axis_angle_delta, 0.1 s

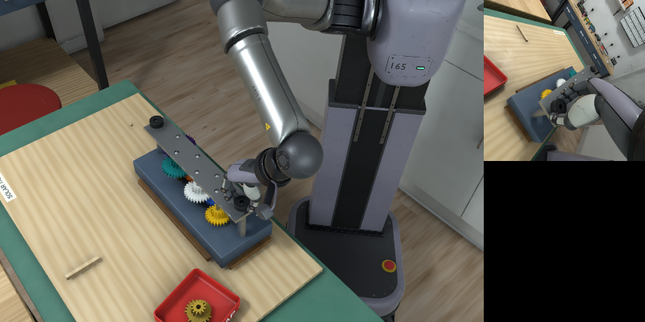R 455 -307 1012, 0 0 -100, -50 -87 0, 23, tips 12 20 104, 19 56 105, 5 56 106, -9 36 47. Base. Camera 1011 -240 1730, -67 -8 -74, -13 99 1

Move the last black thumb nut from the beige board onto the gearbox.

position: 0.0 0.1 -0.1; rotation: 0.04 0.02 1.00 1.5; gripper: 0.8; thumb: 0.1 0.8 -0.2; index: -0.1 -0.5 -0.1; middle: 0.0 -0.3 -0.2; ring: 0.0 -0.1 0.0
base: 0.0 0.0 0.0
